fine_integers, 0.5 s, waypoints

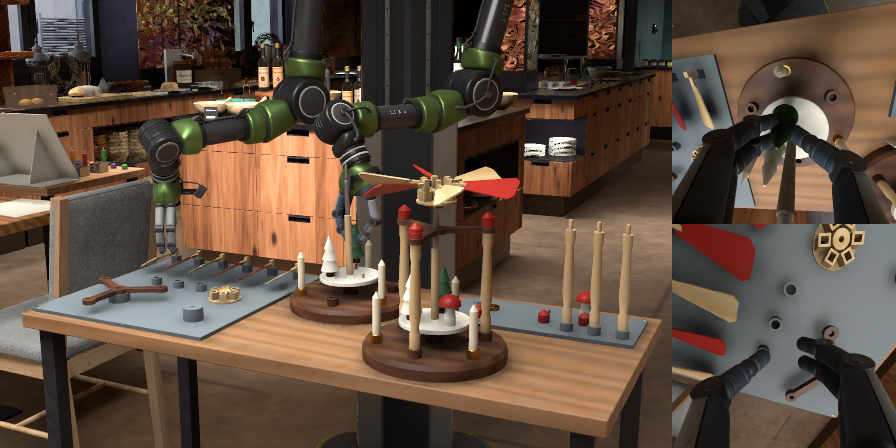R 228 -540 99, 7 0 -100, 100 3 7, 29, tips 0 -24 146, 12 22 147, -12 22 146. L 317 -140 134, -7 -7 -100, 63 77 -10, 9, tips 0 13 144, 12 -14 146, -12 -13 146. Base. Camera 2119 -199 539, -98 1 -21, 1 100 -1
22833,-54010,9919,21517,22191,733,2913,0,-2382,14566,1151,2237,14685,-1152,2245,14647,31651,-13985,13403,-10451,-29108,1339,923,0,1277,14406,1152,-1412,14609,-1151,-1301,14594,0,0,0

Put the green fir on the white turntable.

22826,-54013,9909,21491,22218,729,2916,0,-2399,14597,1152,2227,14678,-1152,2254,14642,31641,-14006,11965,-10454,-29108,1351,0,0,76,13892,1152,-220,14150,-1152,-335,14227,4,9,6
